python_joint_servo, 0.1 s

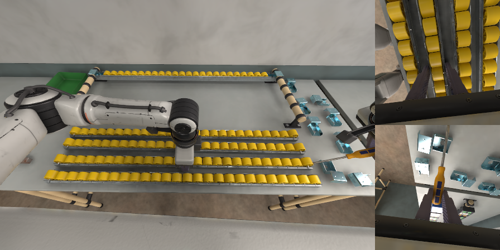R joints 65 83 -76 119 50 -103 121, 363 -550 123, 3 -62 -78, 100 5 0, 22. L joints 70 19 -91 110 70 -89 4, 342 21 18, 0 0 -100, 100 3 0, 40. Torso joints 385. Base. Head 3 54. Camera 143 4 524, 58 3 -81, 5 -100 0
right.servo_j([1.128, 1.451, -1.321, 2.073, 0.865, -1.802, 2.120])
right.gripper.move(0.022)
left.servo_j([1.229, 0.323, -1.596, 1.916, 1.224, -1.561, 0.064])
left.gripper.move(0.040)
torso.move(0.385)
base.move(0.000, 0.000, 0.000)
head.move(0.050, 0.949)

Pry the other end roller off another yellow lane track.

right.servo_j([1.126, 1.467, -1.317, 2.055, 0.877, -1.773, 2.097])
right.gripper.move(0.000)
left.servo_j([1.230, 0.322, -1.594, 1.916, 1.226, -1.561, 0.063])
left.gripper.move(0.029)
head.move(0.052, 0.949)
